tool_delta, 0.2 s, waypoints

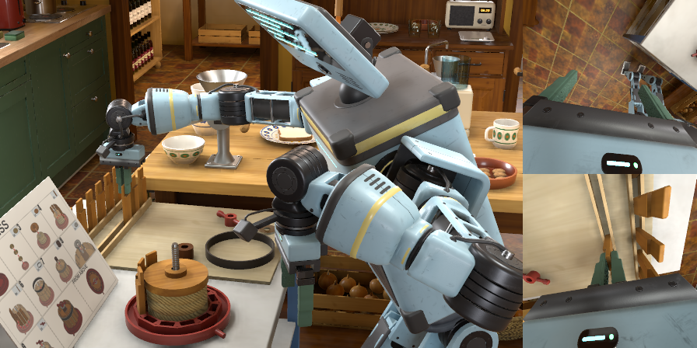R -372 824 1998, -1 100 0, -98 0 20, 7. L 52 634 1088, 0 100 0, -17 0 98, 110. Base. Camera 944, 0 37 93, 100 0 0

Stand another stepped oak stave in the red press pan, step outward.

R503498472500500499493 L500500500 B500500500
